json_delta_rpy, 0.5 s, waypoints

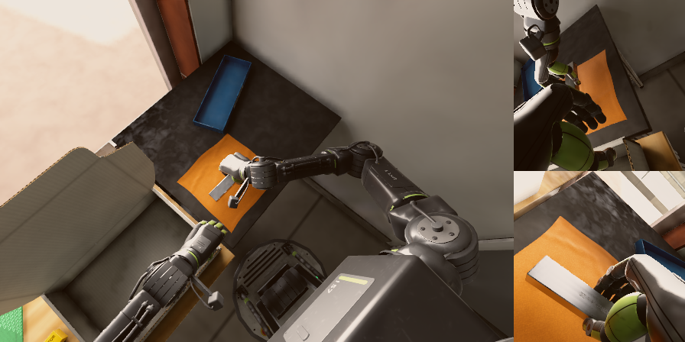R 474 -88 53, 0 -1 -100, 98 18 0, 30, tips 15 24 124, 20 69 126, 4 68 125, -12 67 122, -28 65 110. L 335 87 118, 0 0 -100, -31 95 0, 34, tips 15 -22 125, 21 -71 125, 4 -71 125, -12 -72 122, -28 -74 109. Base. Camera 257 48 835, 22 -26 -94, -66 -75 5

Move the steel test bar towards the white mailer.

{"right": {"position": {"x": 1.6, "y": 4.6, "z": -18.0}, "rotation": {"roll": 0.1, "pitch": 0.0, "yaw": 0.0}, "grip": 0.16, "thumb": {"thumb_x": -0.3, "thumb_y": 30.0, "thumb_z": -10.9}, "index": {"index_x": -0.1, "index_y": -17.2, "index_z": -5.3}, "middle": {"middle_x": 0.5, "middle_y": -8.6, "middle_z": -3.1}, "ring": {"ring_x": 0.4, "ring_y": -4.3, "ring_z": -1.1}, "little": {"little_x": 0.1, "little_y": -0.1, "little_z": 0.0}}, "left": {"position": {"x": -0.1, "y": 0.2, "z": -0.2}, "thumb": {"thumb_x": 0.2, "thumb_y": 0.0, "thumb_z": 0.1}, "index": {"index_x": 0.0, "index_y": -0.5, "index_z": 0.2}, "middle": {"middle_x": 0.0, "middle_y": 0.0, "middle_z": -0.4}, "ring": {"ring_x": 0.0, "ring_y": -0.3, "ring_z": 0.0}, "little": {"little_x": 0.1, "little_y": -0.3, "little_z": 0.0}}}
